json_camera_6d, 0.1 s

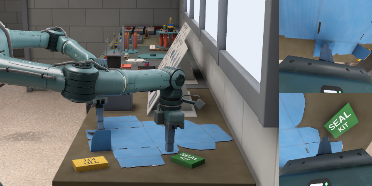R 88 160 1362, -2 97 25, 26 24 -93, 0. L -134 115 1589, 8 99 -14, 19 -15 -97, 0. Base. Camera 1305, 0 -97 -23
{"right": {"position": [0.088, 0.160, 1.362], "rotation": [0.965, -0.050, 0.256, 0.260, 0.242, -0.935], "gripper": 0.000}, "left": {"position": [-0.134, 0.115, 1.589], "rotation": [0.979, -0.051, 0.198, 0.188, -0.151, -0.970], "gripper": 0.000}, "base": [0.000, 0.000, 0.000]}

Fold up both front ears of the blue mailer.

{"right": {"position": [0.089, 0.180, 1.368], "rotation": [0.965, -0.058, 0.257, 0.264, 0.240, -0.934], "gripper": 0.000}, "left": {"position": [-0.137, 0.086, 1.599], "rotation": [0.979, -0.051, 0.198, 0.191, -0.116, -0.975], "gripper": 0.000}, "base": [0.000, 0.000, 0.000]}
